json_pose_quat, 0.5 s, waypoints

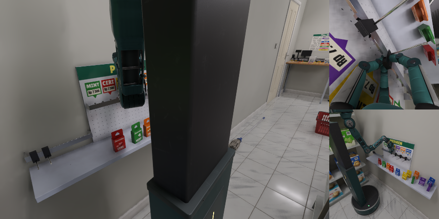R 490 -250 241, 28 -3 -96, -39 91 -15, 7, tips 0 -5 153, 19 11 152, -7 4 152. Base. Camera -264 277 508, 61 -70 -38, -76 -65 -3
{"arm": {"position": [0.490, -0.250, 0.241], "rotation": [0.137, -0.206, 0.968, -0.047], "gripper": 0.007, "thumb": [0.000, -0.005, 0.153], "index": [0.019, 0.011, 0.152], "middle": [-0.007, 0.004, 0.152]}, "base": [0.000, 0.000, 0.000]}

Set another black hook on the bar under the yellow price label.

{"arm": {"position": [0.490, -0.250, 0.239], "rotation": [0.140, -0.205, 0.968, -0.047], "gripper": 0.011, "thumb": [0.000, -0.020, 0.152], "index": [0.021, 0.012, 0.151], "middle": [-0.017, 0.010, 0.151]}}
